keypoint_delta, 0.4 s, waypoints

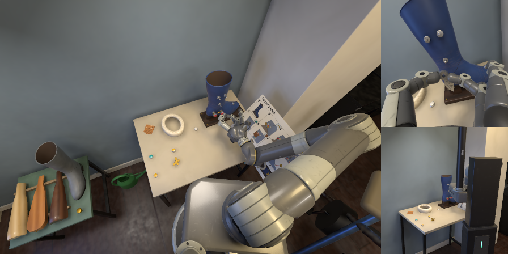R 199 808 565, -41 3 91, 83 42 36, 15, tips 0 -22 158, 30 104 172, 0 17 160, -30 99 175. Base. Head 5 59. Camera 1004, 0 86 52, 100 0 0

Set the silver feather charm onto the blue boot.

R496502509523498510497488498t500508496i500500500m500488494 B500500500
